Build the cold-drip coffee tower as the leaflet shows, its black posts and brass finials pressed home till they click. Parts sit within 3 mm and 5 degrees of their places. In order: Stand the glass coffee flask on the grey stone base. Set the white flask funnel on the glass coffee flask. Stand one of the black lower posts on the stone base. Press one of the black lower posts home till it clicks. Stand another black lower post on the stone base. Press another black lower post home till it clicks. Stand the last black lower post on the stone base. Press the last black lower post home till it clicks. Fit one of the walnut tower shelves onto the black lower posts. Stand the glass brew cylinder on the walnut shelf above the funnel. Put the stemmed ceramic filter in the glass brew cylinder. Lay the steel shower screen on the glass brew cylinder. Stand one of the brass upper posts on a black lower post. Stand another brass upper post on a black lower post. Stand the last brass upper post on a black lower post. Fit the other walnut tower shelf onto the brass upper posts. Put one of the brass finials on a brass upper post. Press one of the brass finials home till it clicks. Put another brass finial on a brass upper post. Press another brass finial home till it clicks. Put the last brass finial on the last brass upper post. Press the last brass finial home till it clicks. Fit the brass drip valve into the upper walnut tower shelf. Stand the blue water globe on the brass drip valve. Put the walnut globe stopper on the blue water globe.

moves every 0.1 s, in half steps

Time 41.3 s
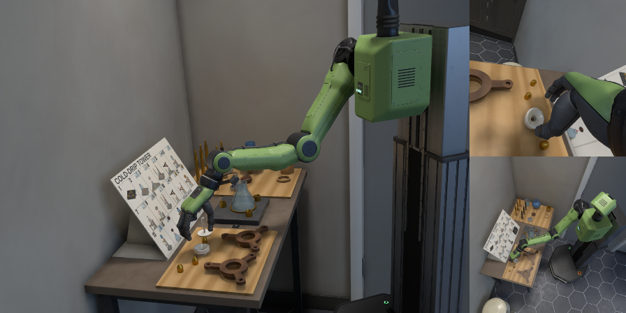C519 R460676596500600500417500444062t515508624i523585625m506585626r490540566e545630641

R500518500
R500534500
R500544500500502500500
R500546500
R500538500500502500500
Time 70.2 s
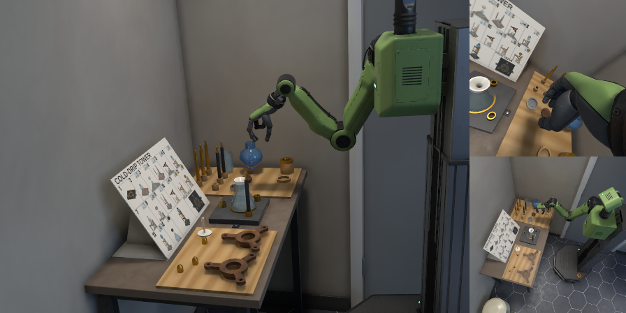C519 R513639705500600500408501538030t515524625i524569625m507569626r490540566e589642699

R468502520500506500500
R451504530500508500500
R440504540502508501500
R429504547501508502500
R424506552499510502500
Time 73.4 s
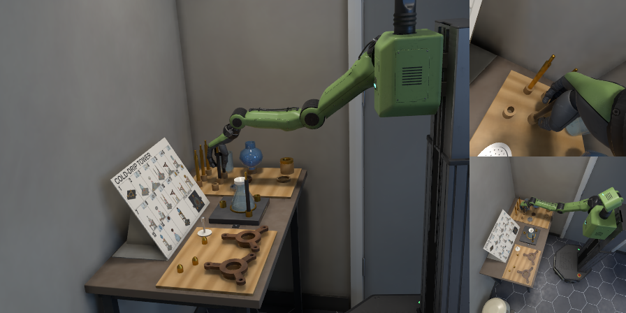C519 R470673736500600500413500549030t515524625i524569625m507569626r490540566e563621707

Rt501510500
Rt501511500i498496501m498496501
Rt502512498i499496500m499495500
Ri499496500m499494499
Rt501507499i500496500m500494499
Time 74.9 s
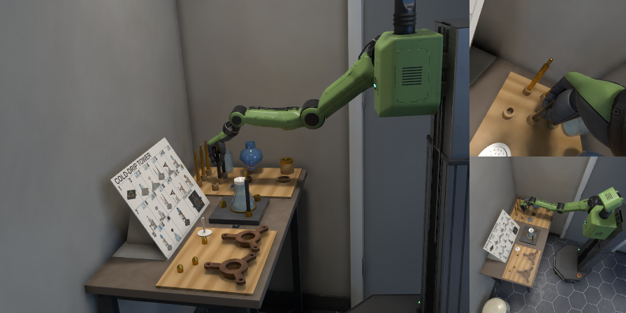C519 R470670736500600500413500549005t516540624i521561627m503559627r490540566e563621707

R500466500499502502500
R500472500
R500482500
R500490500500500500500
hold
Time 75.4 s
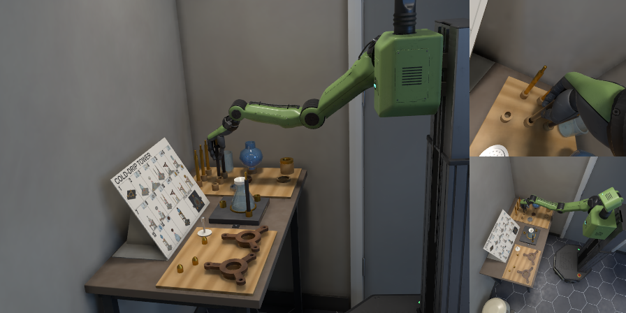C519 R470665736500600500413500550005t516540624i521561627m503559627r490540566e564621708

hold
R500500500
R501500498
R509492484501498498500
R519486468499496498500
R530482450499492498500
R540480434499488498500
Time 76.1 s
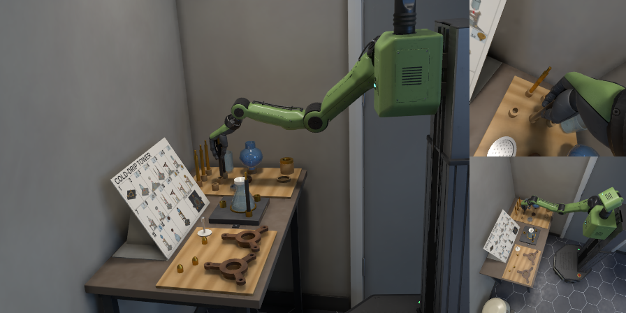C519 R474662729501600500412501547005t516540624i521561627m503559627r490540566e567625705

R547480426501486498500
R551484418500482500500
R554488415500480500500
R556492414499478498500
R556494414499476498500
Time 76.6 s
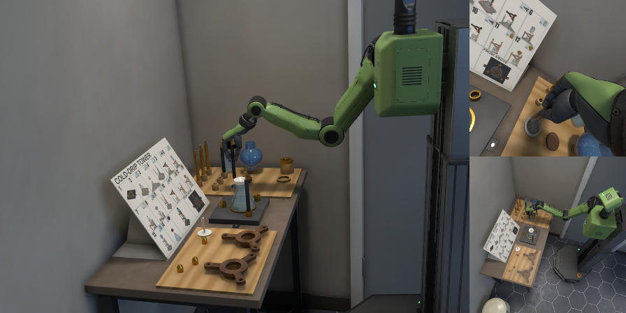C519 R488658708501600500405501531005t516540624i521561627m503559627r490540566e579637696

R556496416500474500500
R553500417500472500500
R553502419499472498500
R546506429499476498500
R536510443498480499500
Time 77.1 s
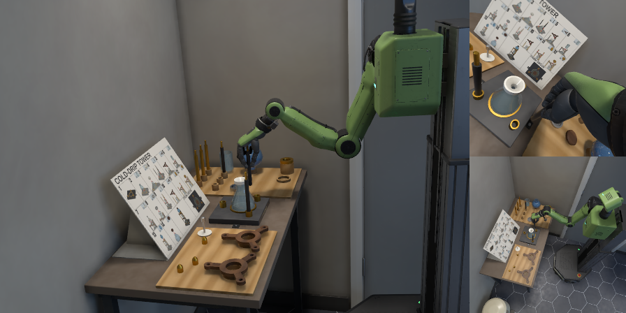C519 R503658687501600500400501507005t516540624i521561627m503559627r490540566e590644683

R525512459500484500500
R515510473501488498500
R508506486
R502502492
R501500496500498500500
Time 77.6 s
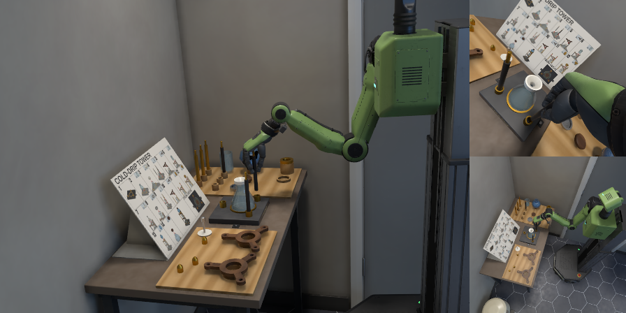C519 R507660680502600500400502498005t515540624i521561627m503559627r490540566e594646677

R501500498
hold
hold
R501510498
R501522498
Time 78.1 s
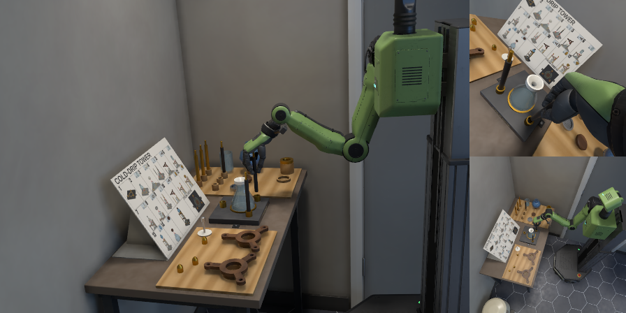C519 R507662680502600500400502497005t515540624i521561627m503559627r490540566e594646677

R501524498
R500522500
R500520500500502500500
R500516500
R500508500
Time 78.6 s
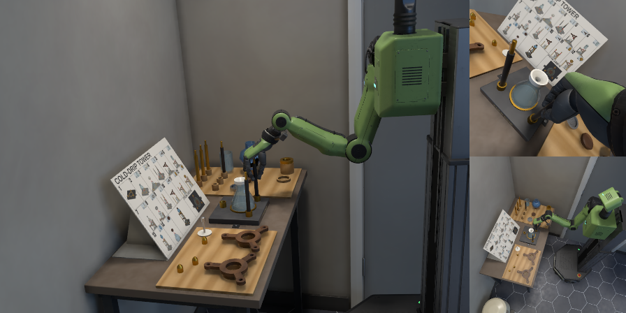C519 R507667680502600500400502498005t515540624i521561627m503559627r490540566e597647677

hold
hold
R500510500
R499518502
R499514502500502500500
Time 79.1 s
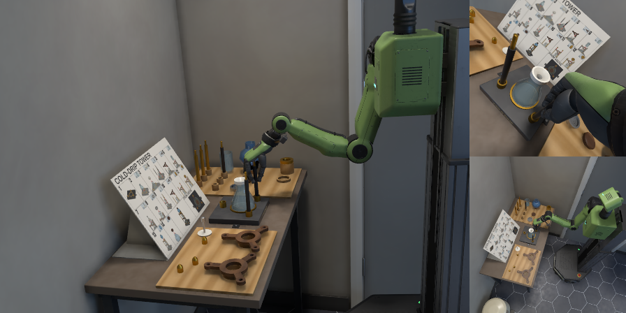C519 R507670680502600500400502498005t515540624i521561627m503559627r490540566e598647677

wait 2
Rt499502499i500498499m500497499
Rt500499500i500499500m500499500
Rt500499500i500502500m500502500
Rt500498500i499503500m500503500
Rt500497500i499505500m500505500
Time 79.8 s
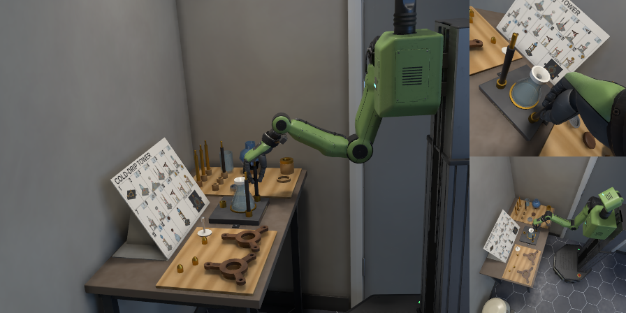C519 R507670680502600500400502499010t516537625i521563627m503561627r490540566e598647677

Rt500491499i500507499m500507499
Rt500489500i502505499m502507499
Rt499492500i502502499m502504499
Rm502501499
Ri501499500
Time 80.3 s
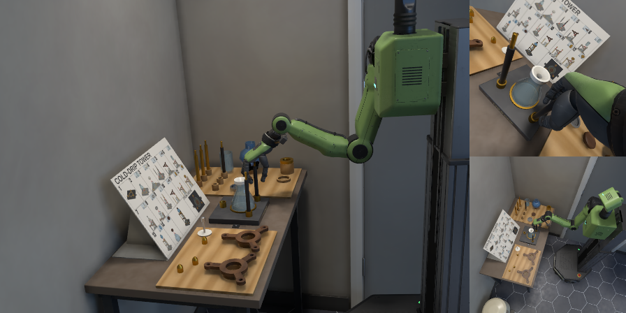C519 R507670680502600500400502499026t515527624i523568626m505568625r490540566e598647677

hold
Rm501500500
R498498499
R496498501
R496494501
R498484501499502504500
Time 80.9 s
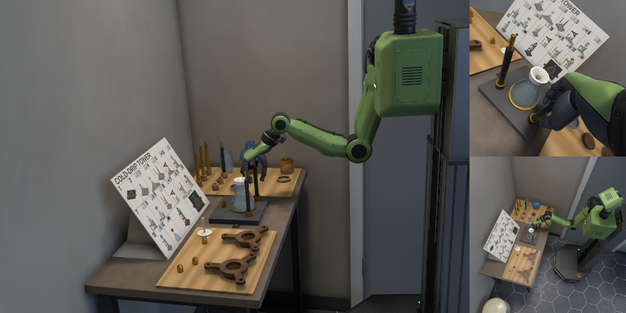C519 R506669680502600500400502499026t515527625i523568626m506568625r490540566e597647677

R500464500
R502440501501498502500
R500428500
R498430499
R504438501
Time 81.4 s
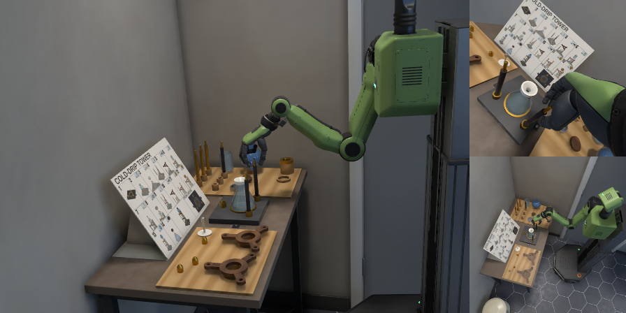C519 R506652680499600500400499498026t515527625i523568626m506568625r490540566e591645677

R511448505500502500500
R516458509500504500500
R520464510501504498500
R516476509501504498500
R507490504
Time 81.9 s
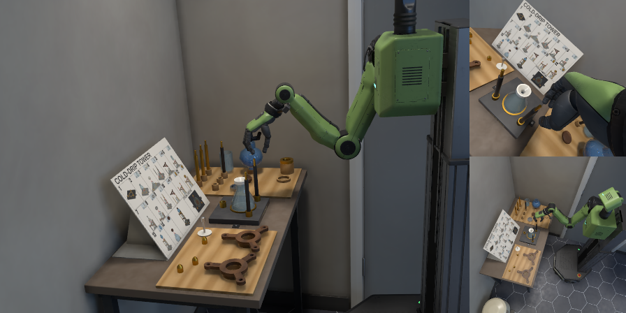C519 R510643683500600500400500502026t515526625i523568626m506568625r490540566e588643679

R502498501
hold
hold
R501512498500500500500
R501526498
R501530498
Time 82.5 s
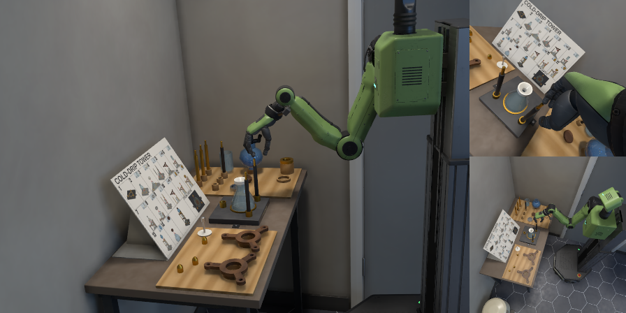C519 R511646682500600500400500502026t515526625i523568626m506568625r490540566e590644679

R496526499
R494522498
R494528500i501502500
R498528501
Ri501506502
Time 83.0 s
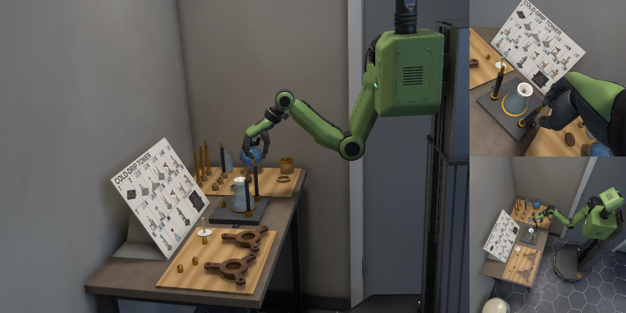C519 R509648682497600500400497502024t515526625i523562623m506568625r490540566e591645679

Ri501507503
Ri502508503
R501520502i502509503
R501506502i502510504
R499492502i502511504
R492488498501498496500
R487488494501496498500i500500499
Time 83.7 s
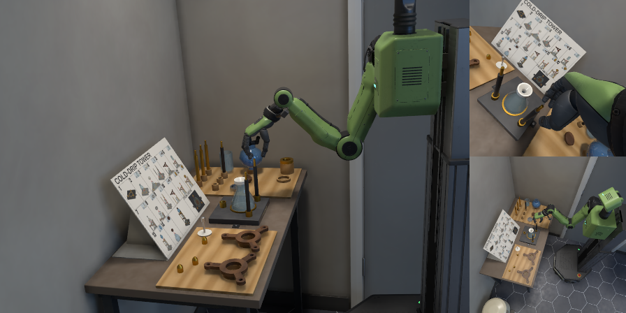C519 R508647682500600500400500501029t515526625i525573627m506568625r490540566e589644679

R486498490500496500500i499495498
R486508492500496500500i499495498
R491524495i499497499
R497538497
R500548500
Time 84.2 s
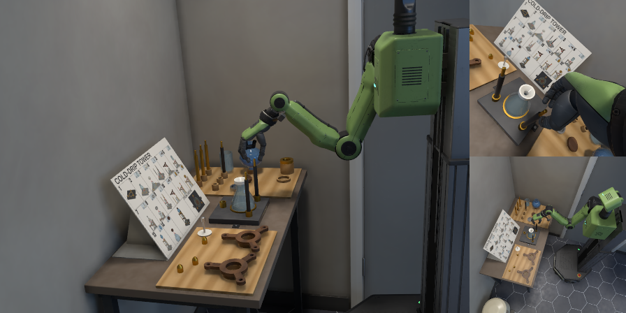C519 R506651680501600500400501498026t515526625i524568625m506568625r490540566e589644678

R502550501
R502540501
R500528500
R500514500
hold
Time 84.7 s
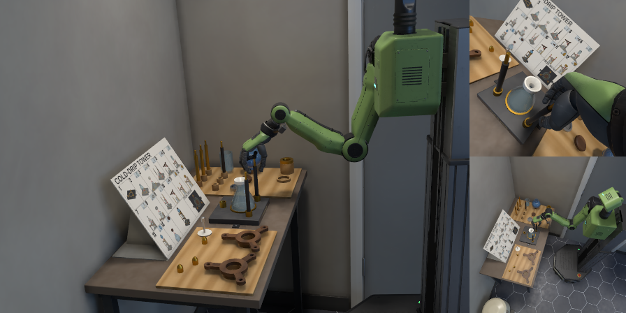C519 R506660680500600500400500499026t515526625i524568625m506568625r490540566e594646677

R500500500
hold
Rt500504500i500496500m500496500
Rt500505500m500495500
Rt500505500i500496500m500495500
Rt500505500i500495500m500495500
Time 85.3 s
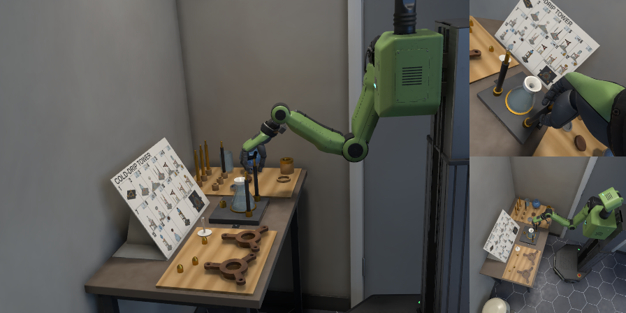C519 R506660680500600500400500499016t515531625i524563625m506562625r490540566e594646677

Rt500505500m500495500
Rt500505500i500495500m500495500
Rt500500499i500495500m500494500
Ri500495500m500494500
Rt500499500i500495500m500499500
